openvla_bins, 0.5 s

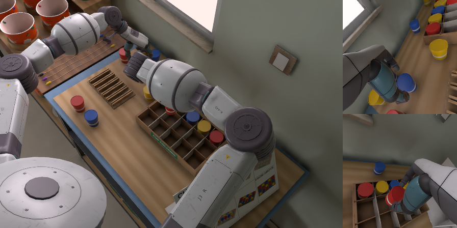R 1 -57 1202, -2 55 84, 100 -6 7, 31, tips 21 21 154, 22 91 155, 9 55 81. L -153 -271 1441, -2 54 84, -100 -4 0, 48, tips 21 -11 153, 22 -104 155, 9 -54 93. Camera 1169, 2 -54 -84

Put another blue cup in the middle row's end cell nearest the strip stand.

126 141 148 128 135 139 35 129 128 128 128 128 128 128 128 128 128 128 128 128 128 128 103 128 128 128 128 128 128 128 128 128
